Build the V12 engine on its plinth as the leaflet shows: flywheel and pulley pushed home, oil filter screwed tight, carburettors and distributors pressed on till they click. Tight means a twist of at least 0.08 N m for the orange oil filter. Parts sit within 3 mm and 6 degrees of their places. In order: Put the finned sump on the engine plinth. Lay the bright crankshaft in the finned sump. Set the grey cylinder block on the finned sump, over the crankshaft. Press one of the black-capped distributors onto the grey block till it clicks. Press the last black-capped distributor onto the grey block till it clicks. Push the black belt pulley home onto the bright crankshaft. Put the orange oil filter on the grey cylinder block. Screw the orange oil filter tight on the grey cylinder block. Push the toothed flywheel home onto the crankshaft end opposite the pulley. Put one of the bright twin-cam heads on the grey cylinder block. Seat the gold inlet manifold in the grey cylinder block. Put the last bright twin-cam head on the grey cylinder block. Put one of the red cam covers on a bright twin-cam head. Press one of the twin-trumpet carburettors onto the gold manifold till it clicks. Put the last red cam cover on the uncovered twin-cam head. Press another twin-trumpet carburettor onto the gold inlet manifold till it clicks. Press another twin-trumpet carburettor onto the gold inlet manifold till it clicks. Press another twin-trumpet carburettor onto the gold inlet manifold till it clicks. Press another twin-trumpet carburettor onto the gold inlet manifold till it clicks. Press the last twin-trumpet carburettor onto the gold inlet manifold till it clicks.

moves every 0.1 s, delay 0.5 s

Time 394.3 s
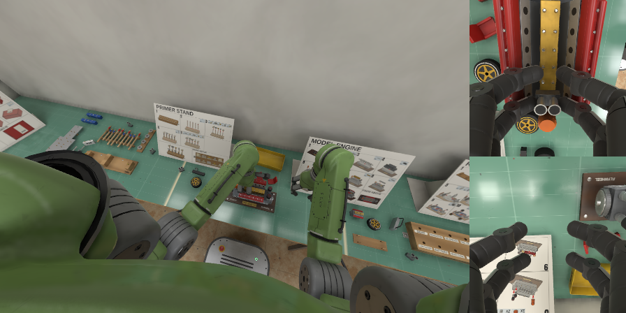C560 R572669309500600500404500527039t518473647i518527646m482527646r482473647e553627237 L516682321508600498474500404014t518516645i518486645m482482646r482519646e461625263

R500500499 L500499499r500503500
R513501500500502500500 L498488500t500501500m500499500r500501500
R530502500500506500500 L495474501500499500500t500502500i500498500m500498500r500501500
R544504500500508500500 L482474506500490501500t500504500i500496500m500497500r500503500
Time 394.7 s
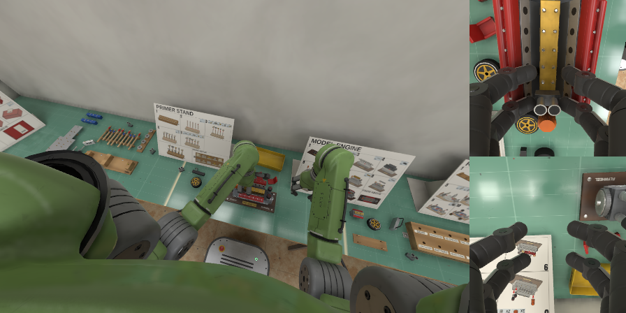C560 R572669309500600500404500527039t518473647i518527646m482527646r482473647e553627237 L516682321507600498474500404027t518522646i518479647m482478646r482521647e461625263

R551506498500509500500 L467482511500478503500e494494495
R552508492500510499500e511500509 L457489515500472503500e494502495
R550509485500511499500e511500504 L453492518500470503500e495502496
R547510478500511499500e509503500 L452494517500470504500
